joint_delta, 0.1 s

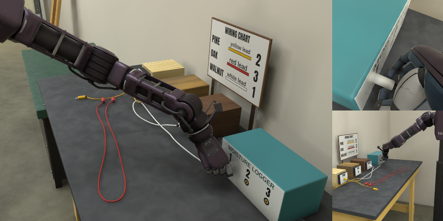R joints 37 43 129 62 -58 -43 50, 32 -716 36, 31 -34 -89, -93 -31 -20, 10, tips 14 23 90, 15 54 92, 6 38 53, -9 36 47, -18 35 43. Torso joints 775. Base. Camera -662 -492 586, 88 -8 -46, -9 -100 2

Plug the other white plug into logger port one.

R500500500499500500500508t500495500i499506499m500498507r500499504l500498504 B500500500
